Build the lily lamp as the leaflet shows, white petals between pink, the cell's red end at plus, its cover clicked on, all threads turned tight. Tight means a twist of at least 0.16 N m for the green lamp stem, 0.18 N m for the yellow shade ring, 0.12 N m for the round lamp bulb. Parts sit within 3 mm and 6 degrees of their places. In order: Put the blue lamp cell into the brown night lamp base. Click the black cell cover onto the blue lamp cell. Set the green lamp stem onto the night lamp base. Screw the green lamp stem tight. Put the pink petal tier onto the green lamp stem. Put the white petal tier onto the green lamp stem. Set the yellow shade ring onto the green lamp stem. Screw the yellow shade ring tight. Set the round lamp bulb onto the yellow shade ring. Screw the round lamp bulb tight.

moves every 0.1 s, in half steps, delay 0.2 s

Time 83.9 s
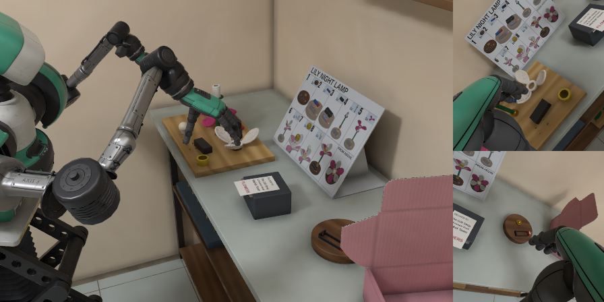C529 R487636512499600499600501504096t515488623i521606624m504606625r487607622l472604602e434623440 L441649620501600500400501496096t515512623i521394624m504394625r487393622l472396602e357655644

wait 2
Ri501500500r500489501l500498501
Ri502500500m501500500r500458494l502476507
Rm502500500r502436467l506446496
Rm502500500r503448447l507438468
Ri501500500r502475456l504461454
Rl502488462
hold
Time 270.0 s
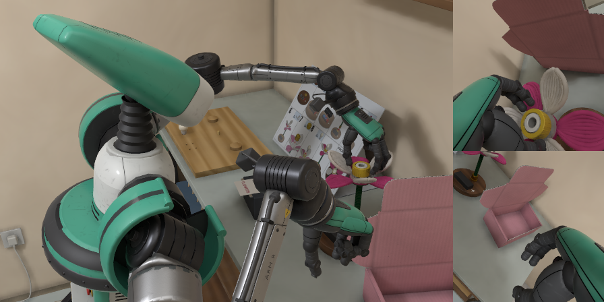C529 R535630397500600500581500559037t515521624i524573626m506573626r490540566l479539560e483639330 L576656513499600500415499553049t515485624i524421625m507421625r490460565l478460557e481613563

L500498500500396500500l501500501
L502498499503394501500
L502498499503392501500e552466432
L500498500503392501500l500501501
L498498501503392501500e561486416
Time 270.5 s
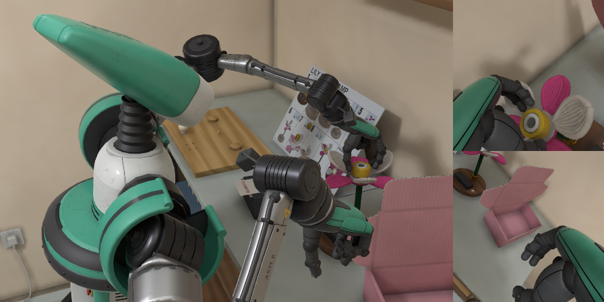C529 R535630397500600500581500559037t515521624i524573626m506573626r490540566l479539560e483639330 L576656513500600499405500467049t515485624i524421625m507421625r490460566l479460559e484601557

L497500499501392502500
L497498499501390502500e558508409
L497500499501392502500
L497498499501398504500
L497502497501408504500
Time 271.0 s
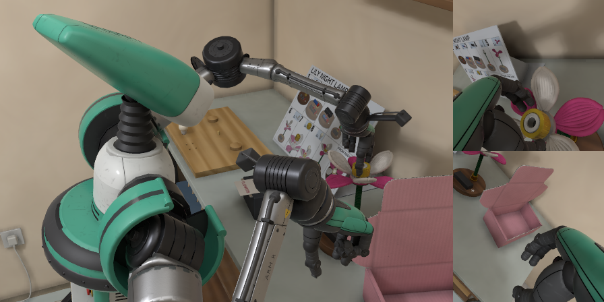C529 R535630397500600500581500559037t515521624i524573626m506573626r490540566l479539560e483639330 L576656513501600499470499405049t515485624i524421625m507421625r490460566l478461560e497599538

L497500497501430502500
L497500499500454500500
L498498501500478500500
hold
hold
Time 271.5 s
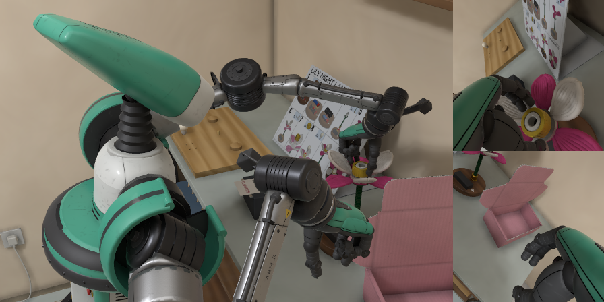C529 R535630397500600500581500559037t515521624i524573625m506573626r490540566l479539560e483639330 L576656513501600500540500408049t515485624i524421625m507421625r490460566l478461560e507607520

hold
Lt500495500i500504500m500504500
Li500505500m500505500
hold
Lt500496500i500504500m500505500
Lt500496500i500504500m500504500
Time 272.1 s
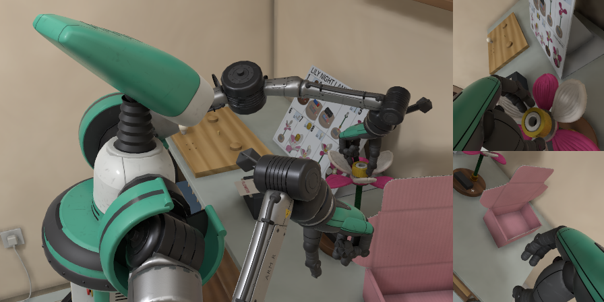C529 R535630397500600500581500559037t515521624i524573626m506573626r490540566l479539560e483639330 L575656513500600500540500409043t515482624i524424625m507424625r490460566l478461560e507607520

Li500504500
Li499501500m500501499l501500499
Lt500491498i499503499m500503498r500499498l501499498
Lt501486497i499506499m500506498r500500497l501500497
Ll501500497
L498500501500506500500t501486497i499508499m499507499r500500497l501500497
L498500501500524500500r500500497
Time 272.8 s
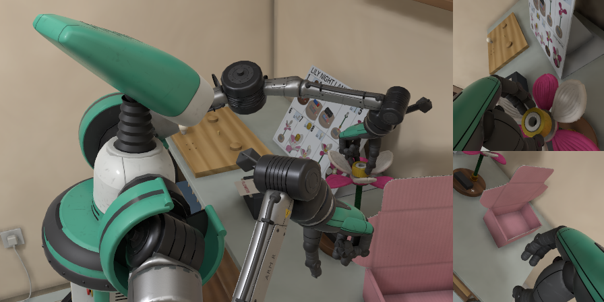C529 R535630397500600500581500559037t515521624i524573626m506573626r490540566l479539560e483639330 L576656513500600500540500408036t515478624i524427625m507428625r490460564l479461558e507607520

L501500502500548500500l500500498
L501500502500574500500r500500497l500500498e467462563
L501500502500594500500
L501500502500606500500r500499497l500499498
L503500503500610500500e443480591
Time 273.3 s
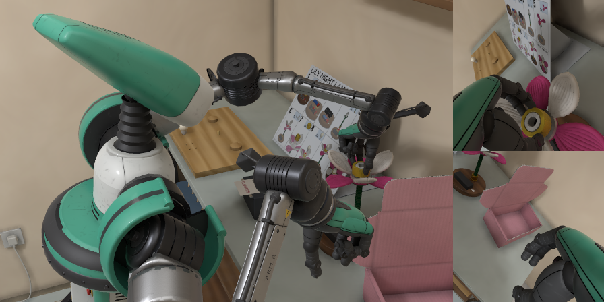C529 R535630397500600500581500559037t515521624i524573626m506573626r490540566l479539560e483639330 L576656513500600500512500401035t515478624i523428625m505429625r490460560l479461554e503603527

L503500503499610498500
L503502501499610498500m501506498r499499499l500499499e438502586
L503502501498610501500
L504502501498612501500e443524572
L504502501500612500500i500506499r500499499l500499499
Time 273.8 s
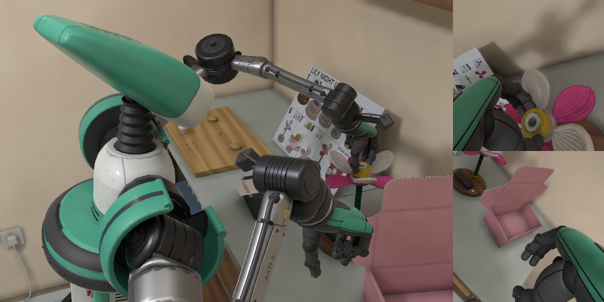C529 R535630397500600500581500559037t515521624i524573626m506573626r490540566l479539560e484640330 L576657513500600501427500432035t515479624i523428625m506429625r490459558l479460552e490599549

L503502501499610498500
L503502501497606499500
L504504501497602499500
L504504501500600500500
L504506501500602500500
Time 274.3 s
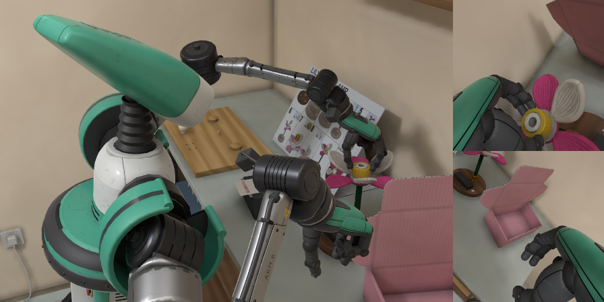C529 R535630397500600500581500559037t515521624i524573626m506573626r490540566l479539560e484640330 L576657513500600501402499520035t515479624i524429625m506430625r490458556l478458551e480608563

L502506499498606501500
L501506497499608503500
L501508497499608503500
L499508496499604503500t498486497r500499499
L499508496499586503500
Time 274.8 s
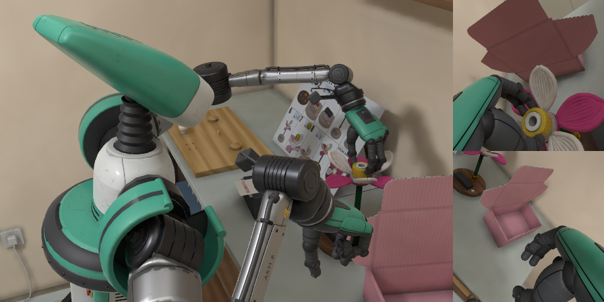C529 R535630397500600500581500559037t515521624i524573626m506573626r490540566l479539560e484640330 L576656513501600501454500589035t516479624i524428625m507430625r490458556l478458551e489620558

L499508496501564502500e552488413
L497506497501536502500
hold
L499506498501504504500
L499506498
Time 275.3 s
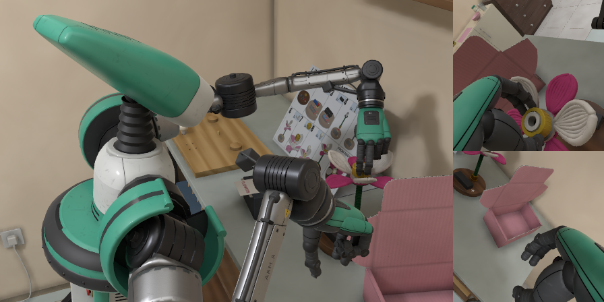C529 R535630397500600500581500559037t515521624i524573626m506573626r490540566l479539560e484639330 L576656513501600499517500598035t515479624i524428625m507430625r490457556l478458551e502620539

hold
hold
L499504498t500492499i499504499m500503499
L499502498t500499500i500501500m500501500
Lt500501500i500499500m500499500
L499502498501498502500t500501500i500498500m500498500
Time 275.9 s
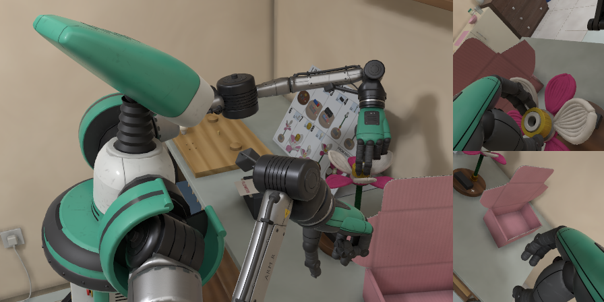C529 R535630397500600500581500559037t515521624i524573626m506573626r490540566l479539560e484640330 L576656513501600500519500598035t515479624i524428625m507429625r490457556l478458551e503620538

L497502499501490502500t500502500i500497500m500497500
L496500499501478502500t500502500i500497500m500497500
L498500501500454500500t500505500i500495500m500495500r500501502l500501501
L501498502500430500500m500495500r500502506l501502505
L499498504500412500500t500502500r500501505l500502504e430494589
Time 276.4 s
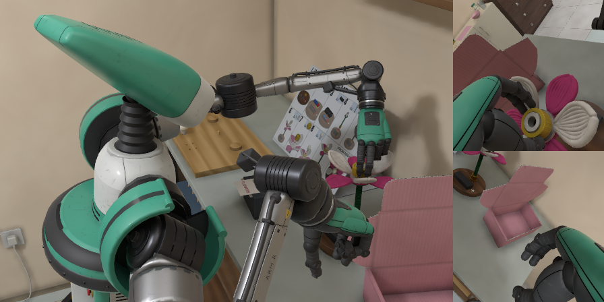C529 R535630397500600500581500559037t515521624i524573626m506573626r490540566l479539560e484640330 L576657513500600500512500599041t515482624i524425625m507426625r490457556l478458551e501620541

L499498503500402500500r500501503l501502504
L500498500499398498500r500500502l501502503
L501498497497396499500r500500502l501501503e440460545
L500498500497396499500r500500502
L500496500499398498500r500500502
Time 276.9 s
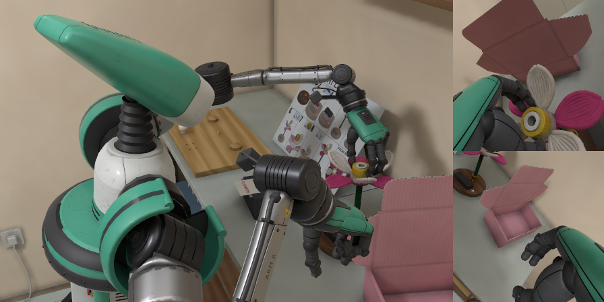C529 R535630397500600500581500559037t515521624i524573625m506573626r490540566l479539560e484640330 L576657513499600501443499582049t515485624i524421625m507421625r490459561l479461556e486618560

L499498498499406498500r500500502l500500501
L502498499499416498500r500500502l500500501
L503500501500438500500
L500498500502460499500r500501501l500499501
L500498500r500501501
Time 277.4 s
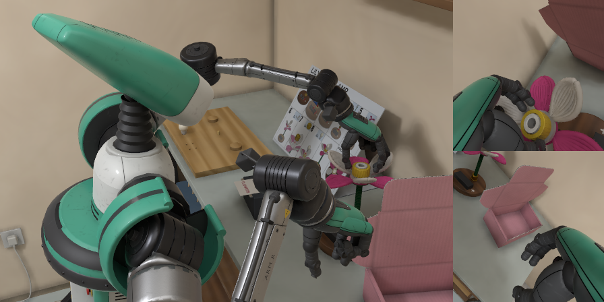C529 R535630397500600500581500559037t515521624i524573626m506573626r490540566l479539560e483639330 L576657513500600499401500513049t515485624i524421625m507421625r490459565l479462559e480607563

L500498500500494500500
hold
hold
Lt500497500i499503500m500502500
Lt500495500i499505500m500505500
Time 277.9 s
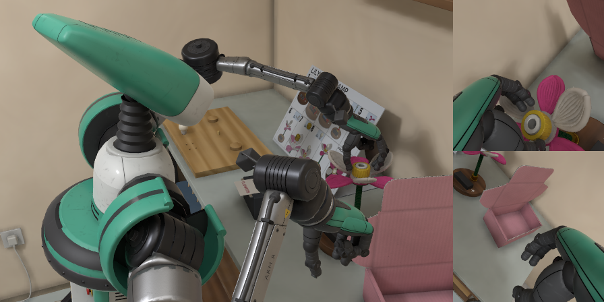C529 R535630397500600500581500559037t515521624i524573626m506573626r490540566l479539560e483639330 L576657513501600500400501494049t515485624i524421625m507421625r490460566l478461560e481605561

hold
Lt500501500i500505500m500504500
Lt500501500i500505500m500504500
Lm500504500
L500500500i500505500m500504500
Li500505500m500504500
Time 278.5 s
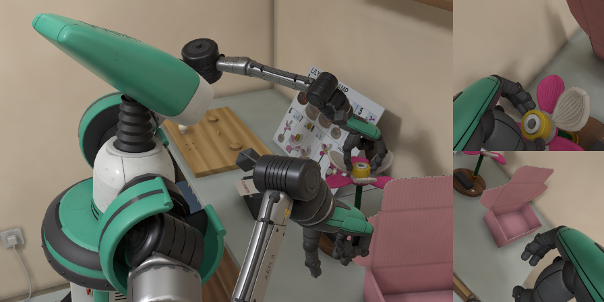C529 R535630397500600500581500559037t515521624i524573625m506573626r490540566l479539560e483639330 L576657513500600500400500494041t515484624i523428625m507427625r490460566l478461560e481605561

Li500502500m500504500
Lt501497500m499500500
Lt502481497i499508498m499506498r500499499l500500499
Lt503465490i498516495m499514494r500500497l501500497
Lt504456484i497522492m499520491
L500502500500506500500t504458484r500500497e499494498
L500504500500512500500t504458484i497524492m500521491r500500497l501500498e498498501
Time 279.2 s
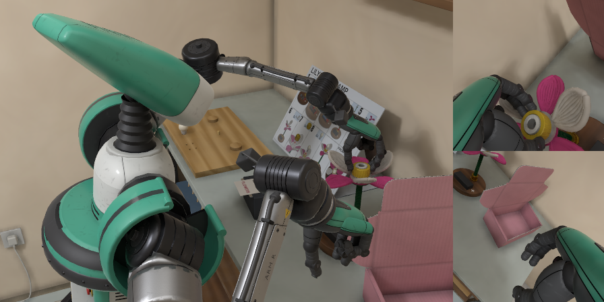C529 R535630397500600500581500559037t515521624i524573626m506573626r490540566l479539560e483639330 L576657513500600500400500495035t515481624i524432625m506431625r490460565l478461559e481605561

L500506500502520499500r500500497l501500498
L501508502500526500500r500500497l500500498
L501510502501536502500r500500497l500500498
L501512502501546502500
L500514500500552500500t503457483r500499498l500499498
